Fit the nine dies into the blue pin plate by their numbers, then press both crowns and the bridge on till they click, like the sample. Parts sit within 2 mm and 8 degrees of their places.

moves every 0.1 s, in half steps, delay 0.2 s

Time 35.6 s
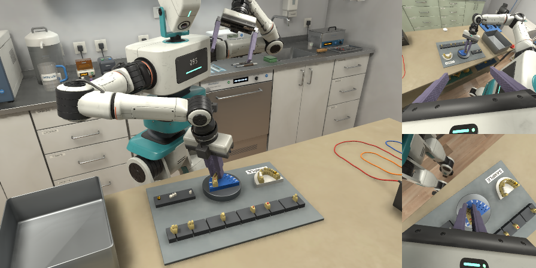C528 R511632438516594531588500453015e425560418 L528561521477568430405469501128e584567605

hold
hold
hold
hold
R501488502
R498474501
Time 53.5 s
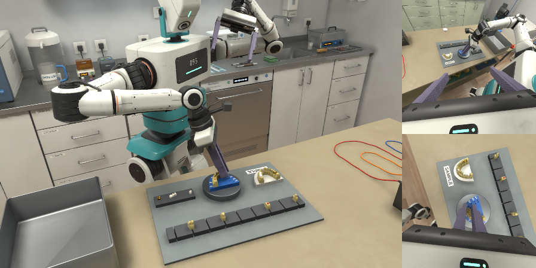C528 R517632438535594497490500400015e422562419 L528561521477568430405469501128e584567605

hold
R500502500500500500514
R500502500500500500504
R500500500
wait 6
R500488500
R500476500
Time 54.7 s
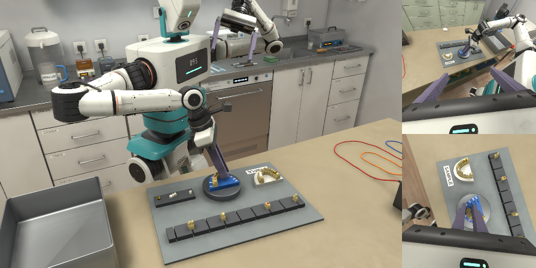C528 R517633438535594497490500400019e422562419 L528561521477568430405469501128e584567605

R500466500
R503464497498500501509
R523470490500496503500
R545476482500490500500
R561486473500486500500
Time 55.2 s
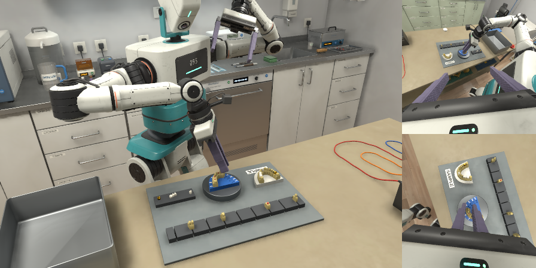C528 R517626438535594496491499400019e422560419 L528561521477568430405469501128e584567605

R573492466500484500500e565478496
R581496465500482500500
R582498463499482498500
R581502465499482498500
R582502463499482498500
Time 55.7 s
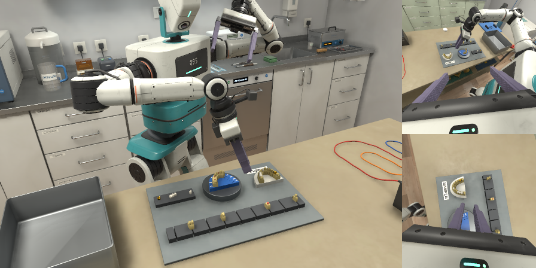C528 R535622431534594501504500400028e437555418 L528561521477568430405469501128e584567605

R582506463499482498500
R579510463500482497500
R572514467500484497500
R560516472499486498500
R543520479497490497500
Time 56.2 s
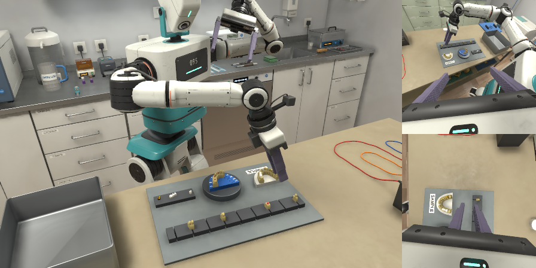C528 R557623421534594508522501402028e459557420 L528561521477568430405469501128e584567605

R528524486497494497500
R513522491
R505520496
hold
hold
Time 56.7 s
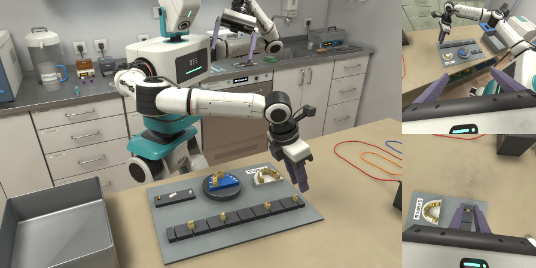C528 R568629416534593511530500405028e471562424 L528561521477568430405469501128e584567605

R500500500
hold
hold
R498518501
R498534501501500502494
R498534501
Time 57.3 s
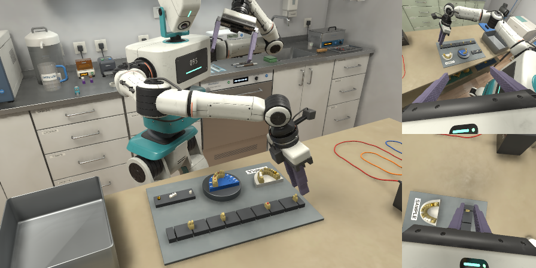C528 R568630416534593510530499405028e471563424 L528561521477568430405469501128e584567605

R500524500
R500516500
R500508500
hold
hold
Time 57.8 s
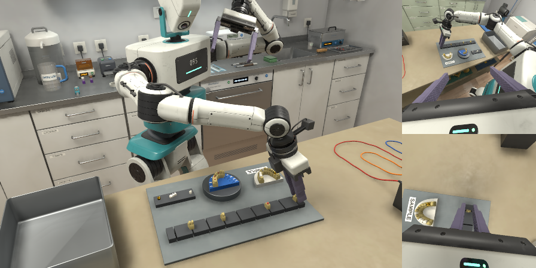C528 R568638416534594511530500405022e472566423 L528561521477568430405469501128e584567605

R500500500500500500492
hold
hold
R500500500500500500493
R500500500500500500494
hold
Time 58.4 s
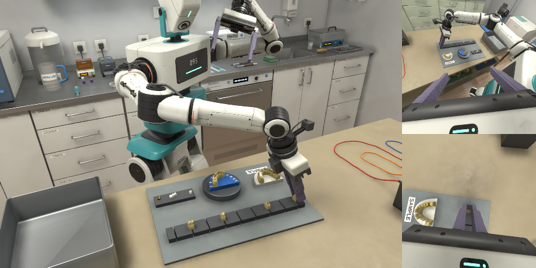C528 R568638416534594511530500405015e472566423 L528561521477568430405469501128e584567605

R500500500500500500494
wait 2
R500488500
R500474500e496482501
R500464500e498478501
R496458501500502500500e494476500
R480452507500510500500
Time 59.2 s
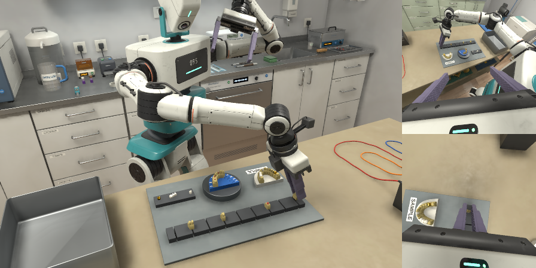C528 R568635416534594511530500405014e472565423 L528561521477568430405469501128e584567605

R459454517500520503500
R443462523501530504500
R434474528501536504500
R430484529501536504500
R428490530501536504500
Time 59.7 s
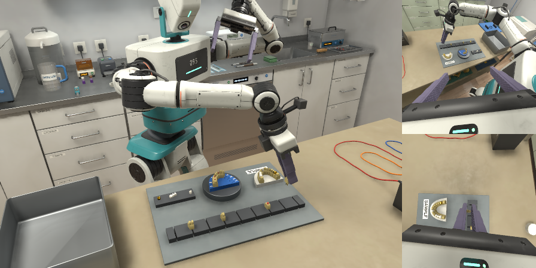C528 R560623419534594505516500401014e462556421 L528561521477568430405469501128e584567605

R428494530501538504500
R430498529501538502500
R430500529500538500500
R430502529500538500500e453490501
R434504528500536500500
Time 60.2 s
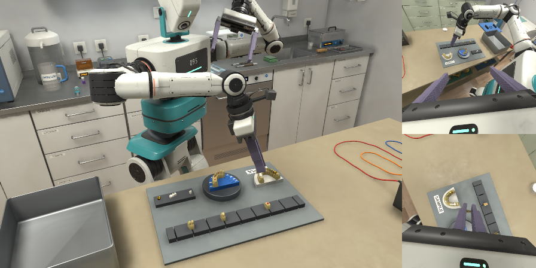C528 R540620427532594493480500402014e445552419 L528561521477568430405469501128e584567605

R439508527499534498500
R447514522500528497500
R461518516502520499500
R478524508500512500500
R494526502
